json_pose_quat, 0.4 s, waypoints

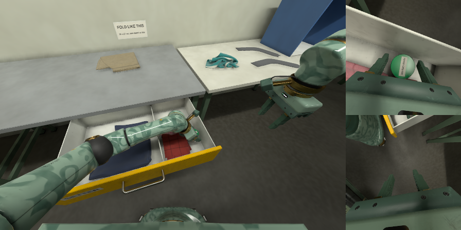R 425 -326 965, 0 0 -100, 99 12 0, 50. L 511 -122 720, 21 -53 -82, -92 -39 1, 76. Base. Head 0 50. Camera 182 0 1277, 64 0 -77, 0 -100 0
{"right": {"position": [0.425, -0.326, 0.965], "rotation": [0.002, 0.664, 0.748, 0.001], "gripper": 0.050}, "left": {"position": [0.511, -0.122, 0.720], "rotation": [0.169, 0.795, -0.528, 0.246], "gripper": 0.076}, "base": [0.000, 0.000, 0.000], "head": [0.000, 0.878]}

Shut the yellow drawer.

{"left": {"position": [0.502, -0.086, 0.820], "rotation": [0.168, 0.796, -0.528, 0.244]}}
